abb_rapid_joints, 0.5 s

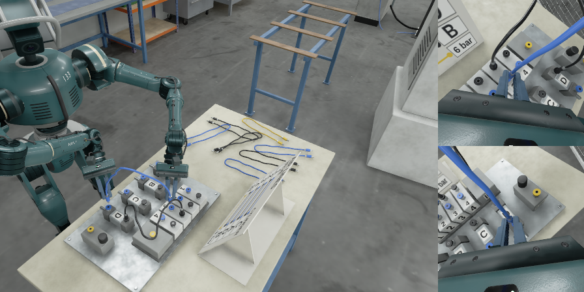R joints 98 11 -116 118 55 -94 138, 427 -64 122, 60 -28 -75, -43 -90 -1, 11. L joints 74 35 -83 82 85 -44 -11, 605 75 124, 39 -55 -74, -81 -58 1, 12. Torso joints 450. Base. Camera 1155 -447 1038, -43 62 -66, 79 61 6
T_ROB_R: MoveAbsJ [97.9,10.9,-116.4,117.6,55.0,-94.1,137.6], vmax, fine, tool0;
T_ROB_R: g_MoveTo 11.2;
T_ROB_L: MoveAbsJ [74.0,35.5,-83.1,82.3,85.5,-44.0,-11.4], vmax, fine, tool0;
T_ROB_L: g_MoveTo 11.7;
Set_torso [449.7];
Set_base [0.0,0.0,0.0];

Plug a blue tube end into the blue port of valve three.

T_ROB_R: MoveAbsJ [96.1,10.8,-118.1,117.3,53.0,-93.5,138.8], vmax, fine, tool0;
T_ROB_R: g_MoveTo 0.2;
T_ROB_L: MoveAbsJ [73.3,34.8,-84.3,80.5,86.2,-42.3,-12.9], vmax, fine, tool0;
T_ROB_L: g_MoveTo 0.0;
Set_torso [450.5];
Set_base [0.0,0.2,0.0];
